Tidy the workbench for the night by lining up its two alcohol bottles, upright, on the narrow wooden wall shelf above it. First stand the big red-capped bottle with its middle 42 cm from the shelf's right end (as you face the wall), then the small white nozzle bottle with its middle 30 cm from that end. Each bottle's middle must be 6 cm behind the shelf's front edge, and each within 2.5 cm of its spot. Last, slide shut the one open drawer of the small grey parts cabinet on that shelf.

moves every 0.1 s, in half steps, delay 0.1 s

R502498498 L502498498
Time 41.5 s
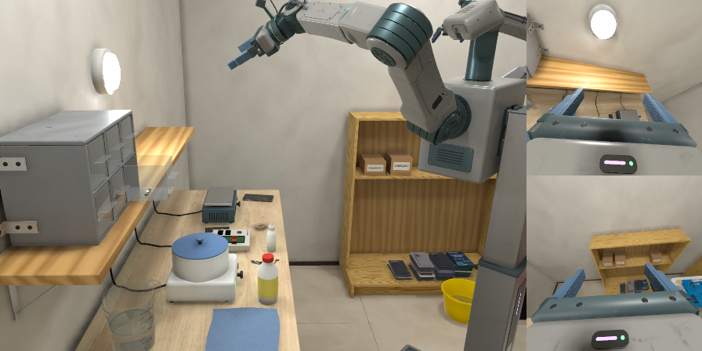C519 R700511745501549587600498500110e782513671 L481519571420549535520467592110e566503472

R502492498 L502492498
R502478498e500480498 L502478498e500480500
R504460498e500462500 L502458498e500462500
R504442498e500444498 L502442498e502446500
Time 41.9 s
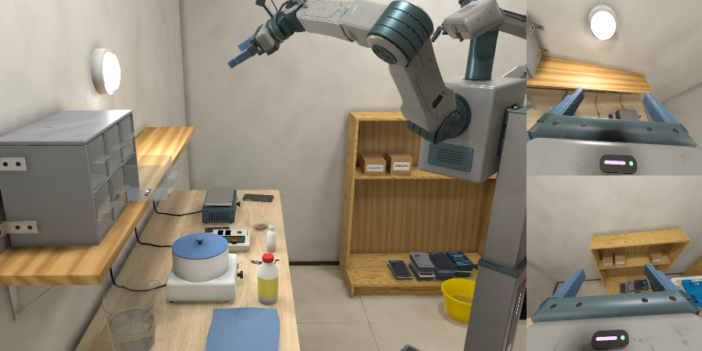C519 R700509745501549587600498500110e781510670 L481516571420550535520467592110e566500472

R504434498e498432490 L504434498e506436502
R502436498e498434490 L504436498e504438502
R502442496e500444498 L502442498e500446500
R502456496e503466516 L502456498e490460494
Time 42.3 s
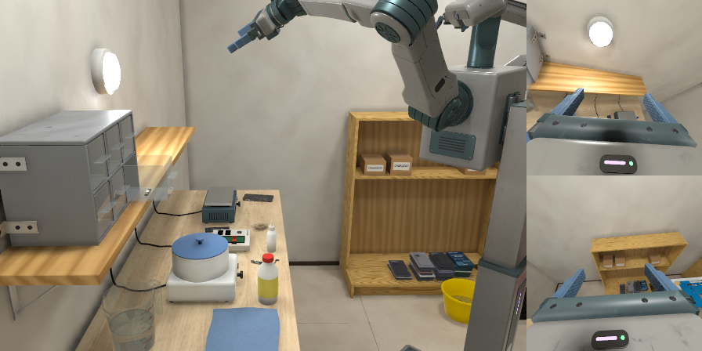C519 R701500745501549587600498500110e781502669 L481507571421550535520467592110e567492472

R502474498
hold
hold
L502496498
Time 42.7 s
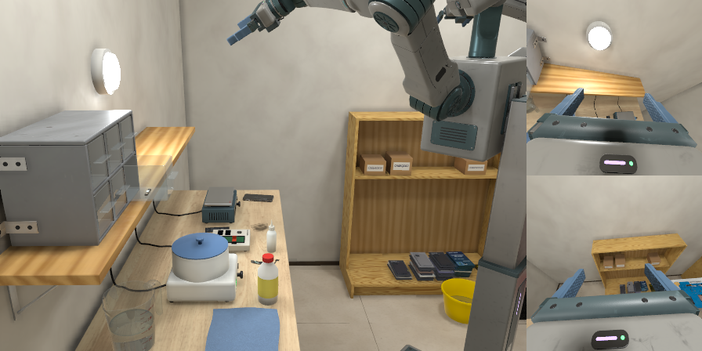C519 R700496745501549587600498500110e782498671 L481503571421550535520467592110e566487472

hold
hold
L506510494498498498500
L508526492494494494500
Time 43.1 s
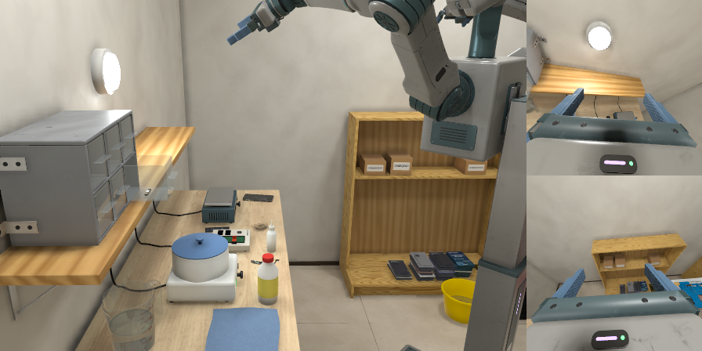C519 R701496745501549587600498500110e782497671 L481503571421550535520467592110e566487472

L511554487490490490500
L513574483485484487500
L519600475481480485500
L523616469475476485500
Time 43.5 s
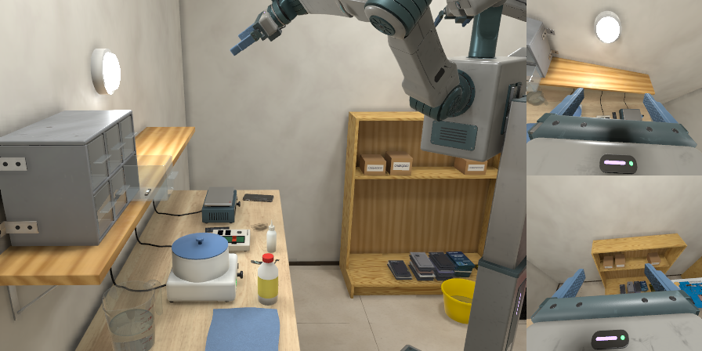C519 R701496745501549587600498500110e782497671 L483515569422557525511474596110e563489473

L526628463471474485500
L528630459469472485500
L530630459469474487500
L530630459470476491500
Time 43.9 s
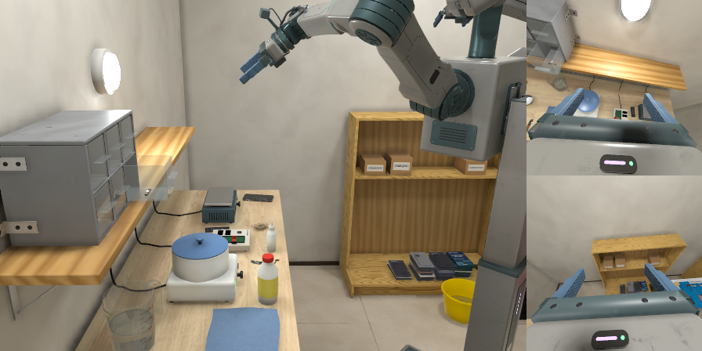C519 R700495745501549587600498500110e782497671 L487536563425566503495490599110e555494475

L530630459470480493500
L528630459470482495500
L528630461470486495500
L526628465470490495500
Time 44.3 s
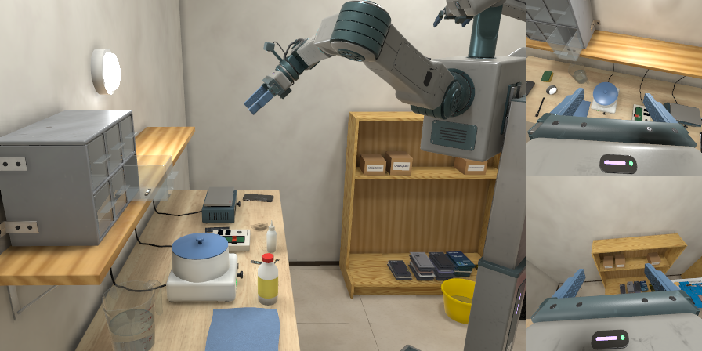C519 R701496745501549587600498500110e782497671 L492559557427567483484507598110e546502478

L527628467472494493500
L527628469474498493500
L529630469480502491500
L529630469482504491500
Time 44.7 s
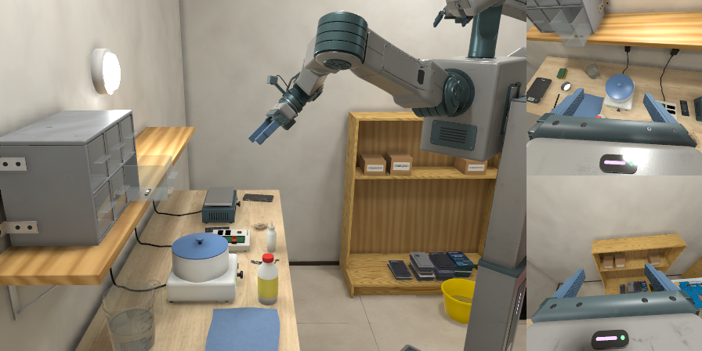C519 R701496745501549587600498500110e782497671 L495578552430566472482522596110e540505483

L529630467488504491500
L528630465494504492500
L530630465502502492500
L532628462506500494500
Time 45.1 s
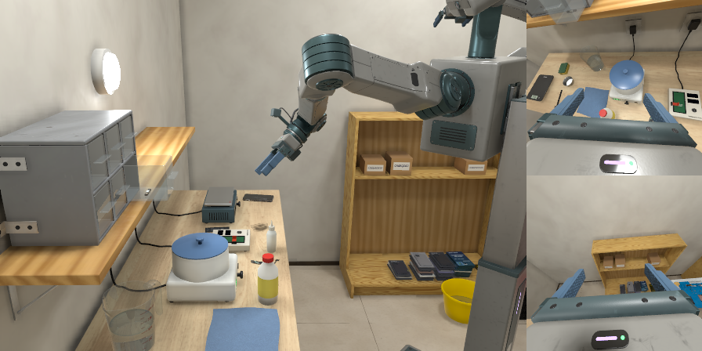C519 R701496745501549587600498500110e782497671 L499600547432567469486529595110e534516486

L534626458512496495500
L536624454516494497500e543648428
L540624452520490501500e553634430
L542620448522486503500e565622433
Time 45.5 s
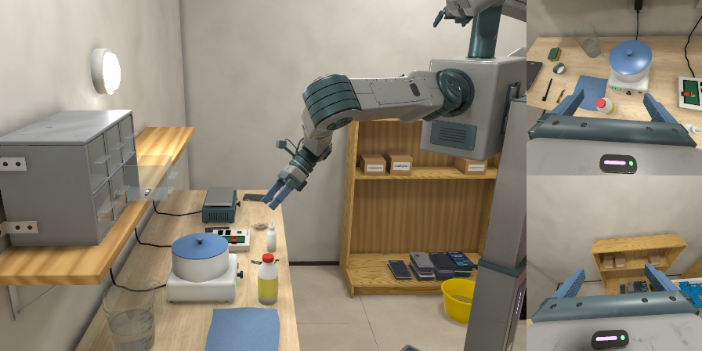C519 R700496745501549587600498500110e782498671 L505621540435571472484523596110e536536478

L544614448524484505500e581622432
L546606450524480505500
L544592456522480507500
L542576462518482507500
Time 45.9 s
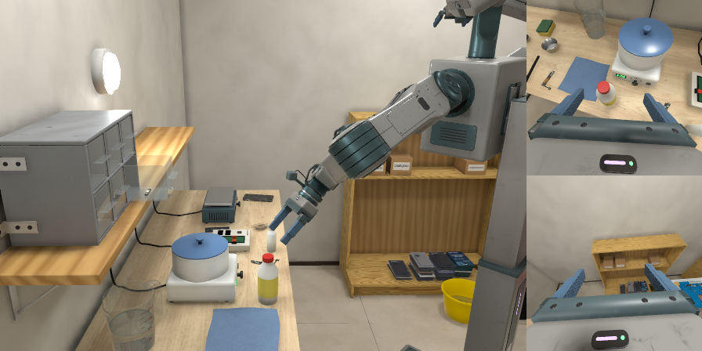C519 R700495745501549587600498500110e782497671 L511641532435572476475509596110e549558466

L535556470514486507500
L525538481510490506500
L514520489
L506510496
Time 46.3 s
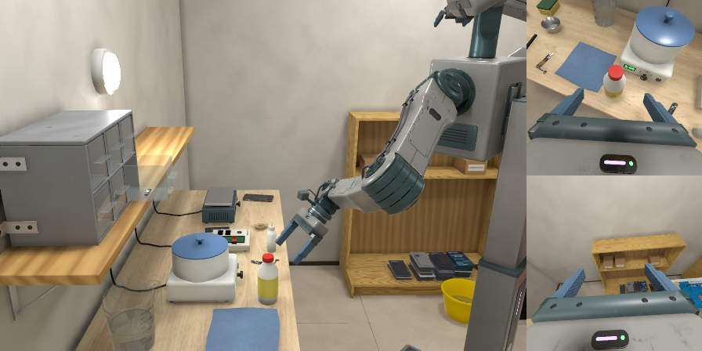C519 R701495745501549587600498500110e782497671 L517650527434572476466500594110e567575459

hold
hold
hold
hold
hold
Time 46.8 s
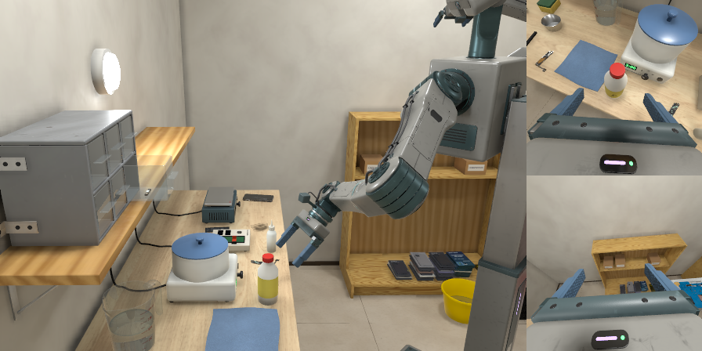C519 R701495745501549587600498500110e782497671 L517651527434572476466500594110e568576459

hold
L502496498
hold
L502496498
hold
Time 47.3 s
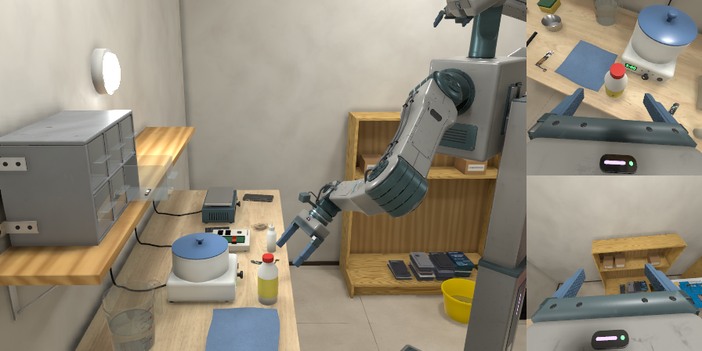C519 R701495745501549587600498500110e782497671 L517651527434572476466500594110e567575459

hold
L488514495
L471532489
L451556482
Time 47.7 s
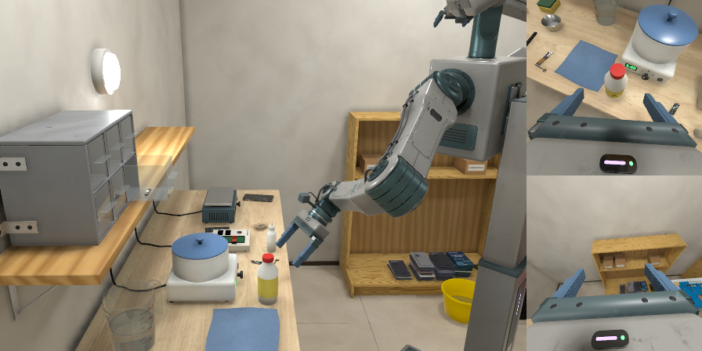C519 R701496745501549587600498500110e782497671 L516652527434572476466500594110e567575459

L437570477502500500469
L433576475
L435572477
L447558482500500500500
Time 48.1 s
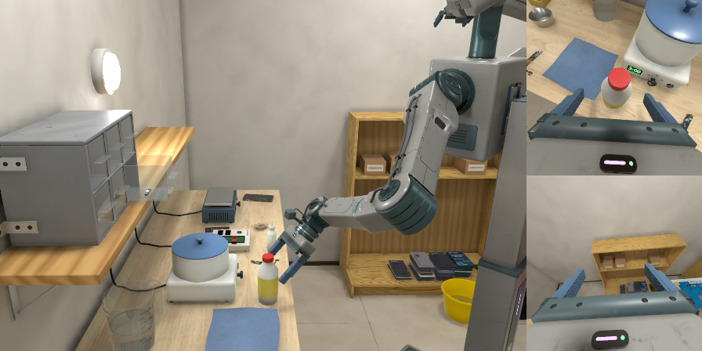C519 R701495745501549587600498500110e782497671 L505665523435572477466500594110e575588461

L461542486
L480524493
L492510496
hold
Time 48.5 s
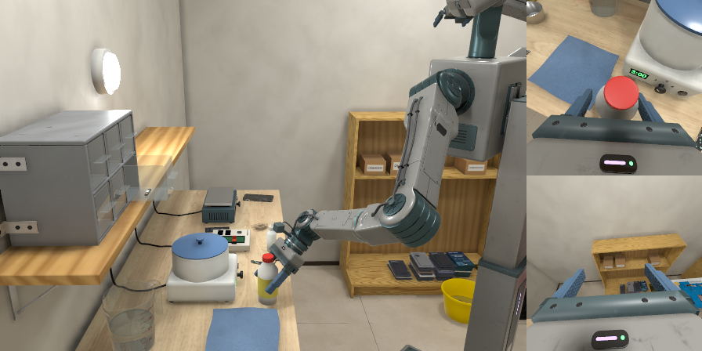C519 R701495745501549587600498500110e782497671 L500671521435572476466500594079e578594463

L500498498500500500473
hold
hold
hold
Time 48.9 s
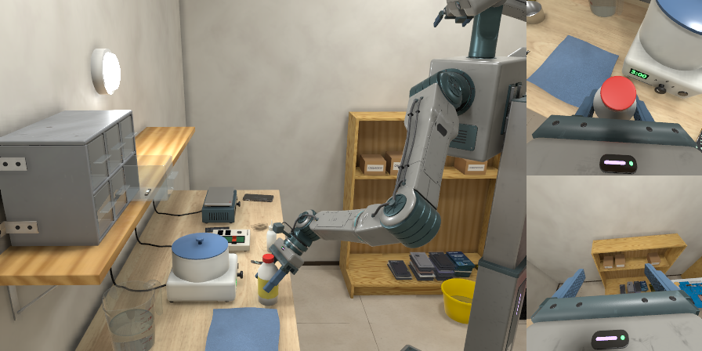C519 R701496745501549587600498500110e782497671 L500671521435572476466500594057e578594463

hold
L502498500500500500493
L502498500500500500504
hold
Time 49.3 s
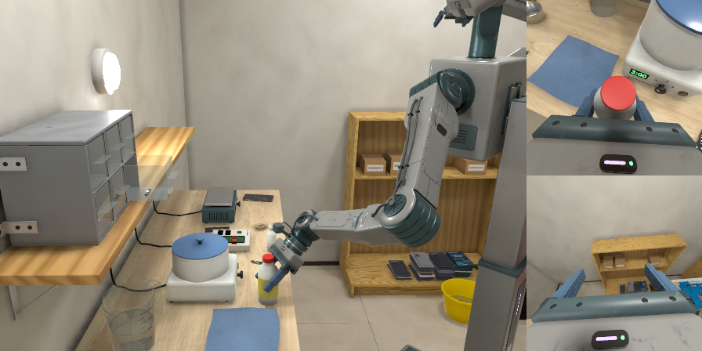C519 R701496745501549587600498500110e782497671 L500671521435572476466500594057e578594463

hold
hold
hold
hold
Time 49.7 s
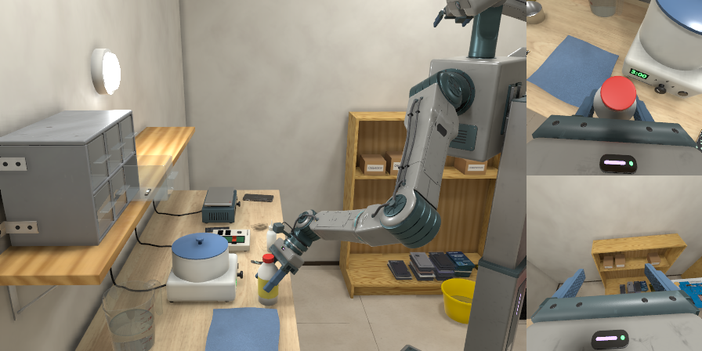C519 R701495745501549587600498500110e782497671 L500671521435572476466500594057e578595463

hold
L498484496
L494468496502500500500
L490442500502500502500
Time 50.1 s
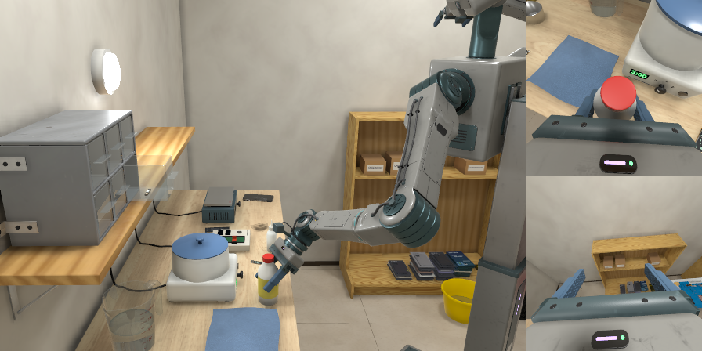C519 R701495745501549587600498500110e782497671 L500670521435572476466500594057e578594463

L488422509
L491400526
L494386546
L497380564500502500500
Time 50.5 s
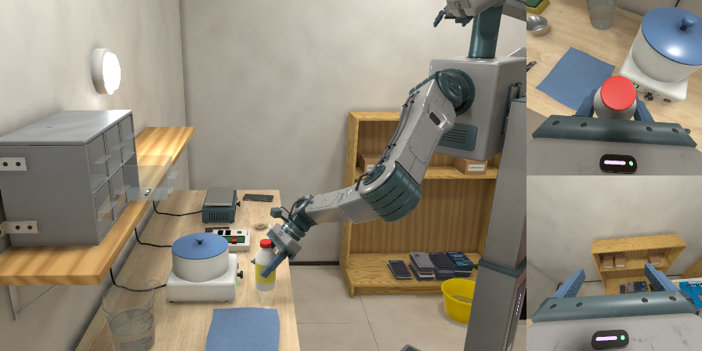C519 R700495745501549587600498500110e782497671 L498657523434572477466499594057e565578461

L497378574498504500500
L496380580
L492382582498506500500
L484386585498508500500
